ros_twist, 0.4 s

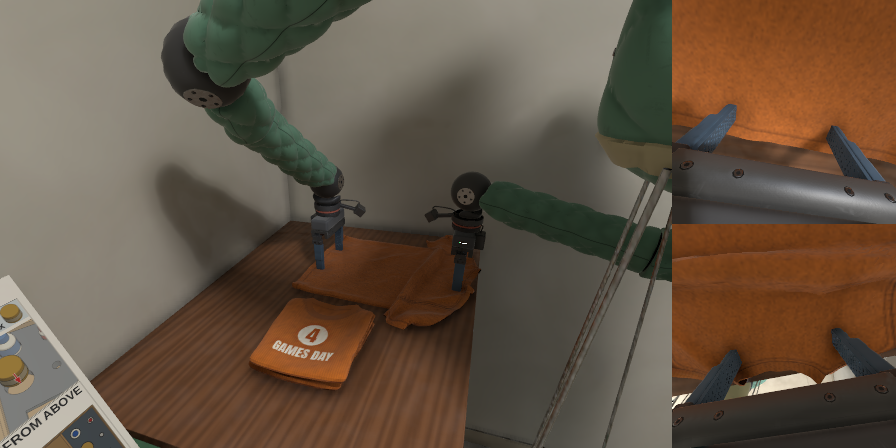R 492 -204 15, 4 3 -100, 49 -87 0, 110. L 789 -45 15, 0 0 -100, -43 90 0, 110. Base. Camera 26 562 501, 71 -59 -38, -65 -76 -4

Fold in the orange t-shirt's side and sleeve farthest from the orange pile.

right_twist: {linear: {x: 0.000, y: 0.000, z: 0.000}, angular: {x: 0.00, y: 0.00, z: 0.00}}
right_gripper: {position: 0.110}
left_twist: {linear: {x: 0.021, y: 0.017, z: 0.002}, angular: {x: 0.00, y: -0.01, z: 0.06}}
left_gripper: {position: 0.110}
cmd_vel: {linear: {x: 0.000, y: 0.000}, angular: {z: 0.000}}
